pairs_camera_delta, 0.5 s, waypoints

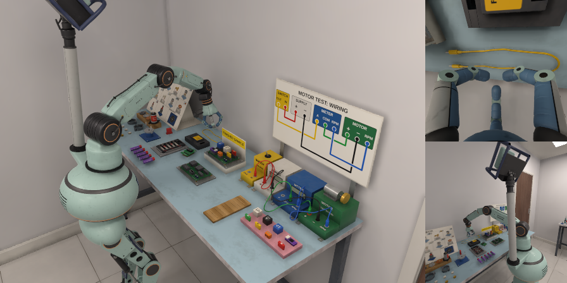R 12 -79 2077, 26 89 38, -3 -38 92, 26, tips 0 -21 132, 18 11 132, -18 11 132. Base. Camera 998, -2 -88 -48

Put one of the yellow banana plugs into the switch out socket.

position x=+41 y=+65 z=-67 rotation rx=-26.2 ry=-23.7 rz=-8.6 grip=+1 thumb thumb_x=+0 thumb_y=+0 thumb_z=+0 index index_x=+0 index_y=+0 index_z=+0 middle middle_x=+0 middle_y=+0 middle_z=+0
